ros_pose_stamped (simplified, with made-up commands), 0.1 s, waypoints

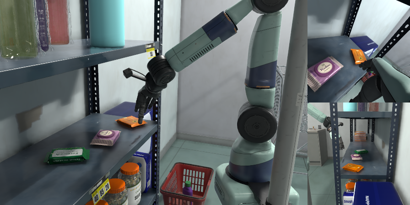R 205 374 941, 5 23 -97, 100 6 6, 96, tips 15 -12 123, 21 106 124, 4 106 125, -13 107 122, -28 104 102. Camera -843 396 1284, 96 -7 -27, -7 -100 2
pose: {position: {x: 0.2050, y: 0.3743, z: 0.9409}, orientation: {x: -0.678, y: -0.726, z: -0.100, w: 0.060}}
gripper: {position: 0.0960}
thumb: {thumb_x: 0.0150, thumb_y: -0.0120, thumb_z: 0.1231}
index: {index_x: 0.0211, index_y: 0.1056, index_z: 0.1242}
middle: {middle_x: 0.0039, middle_y: 0.1063, middle_z: 0.1253}
ring: {ring_x: -0.0125, ring_y: 0.1067, ring_z: 0.1216}
little: {little_x: -0.0282, little_y: 0.1044, little_z: 0.1022}

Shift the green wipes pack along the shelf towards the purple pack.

pose: {position: {x: 0.1614, y: 0.4545, z: 0.9171}, orientation: {x: -0.667, y: -0.731, z: -0.124, w: 0.077}}
